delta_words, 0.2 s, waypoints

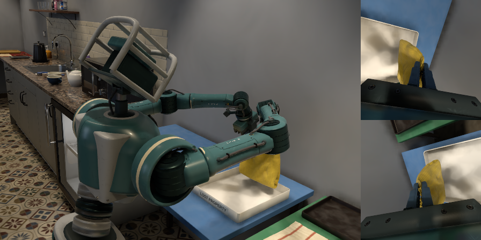R 410 493 1190, 36 89 28, -71 46 -54, 7. L 331 494 1296, 34 90 28, 71 -45 55, 7. Base. Camera 1507, 2 31 95, 100 -5 0

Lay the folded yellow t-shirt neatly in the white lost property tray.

R right 4 down 7 away 3 tipaway 0 close 3 L right 4 down 8 away 3 tipright 1 close 3 B500500500
